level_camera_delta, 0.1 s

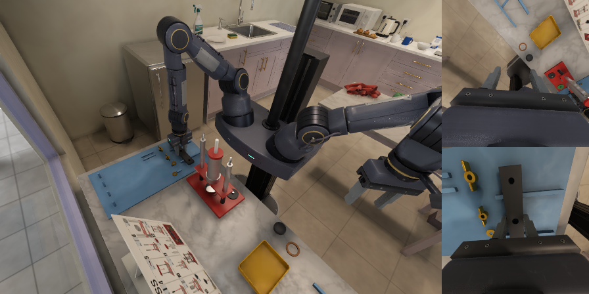R -136 738 710, 0 100 0, 76 0 65, 33. L 391 397 254, 0 100 0, -99 0 12, 63. Base. Camera 762, 7 70 72, 100 -9 0

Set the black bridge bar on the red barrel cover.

R500496500500500500493 L500500500 B500500500
